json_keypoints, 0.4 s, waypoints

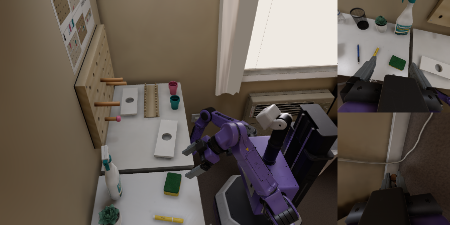R 338 -588 130, -15 -71 -68, -36 68 -64, 18. L 491 185 953, 71 0 -71, 0 -100 0, 94. Base. Camera 586 750 1723, -4 -74 -67, -100 6 -2
{"right": {"points": [355.2, -502.0, 212.5, 344.4, -600.5, 142.3, 330.8, -574.8, 118.5]}, "left": {"points": [405.6, 185.1, 1037.4, 490.5, 128.0, 952.6, 490.8, 242.0, 952.8]}, "base": [0.0, 0.0, 0.000]}

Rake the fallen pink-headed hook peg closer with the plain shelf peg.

{"right": {"points": [349.0, -502.3, 222.3, 322.3, -580.3, 134.5, 321.5, -564.2, 122.7]}, "base": [0.1, 0.0, 0.001]}
